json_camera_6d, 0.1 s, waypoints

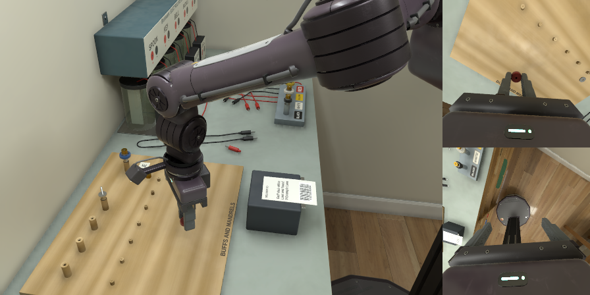R 481 -300 977, -1 82 58, 93 -20 30, 110. L -68 139 767, -1 82 58, -39 -54 75, 22. Base. Camera 635, 1 -82 -58
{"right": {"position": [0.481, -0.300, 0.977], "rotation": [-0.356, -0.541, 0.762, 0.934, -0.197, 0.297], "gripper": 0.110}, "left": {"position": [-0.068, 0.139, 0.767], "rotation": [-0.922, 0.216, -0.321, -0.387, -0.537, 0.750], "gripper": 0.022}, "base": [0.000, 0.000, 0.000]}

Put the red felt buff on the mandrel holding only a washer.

{"right": {"position": [0.479, -0.300, 0.977], "rotation": [-0.356, -0.542, 0.762, 0.934, -0.197, 0.297], "gripper": 0.110}, "left": {"position": [-0.119, 0.112, 0.785], "rotation": [-0.922, 0.218, -0.321, -0.388, -0.539, 0.748], "gripper": 0.000}, "base": [-0.001, 0.001, 0.000]}
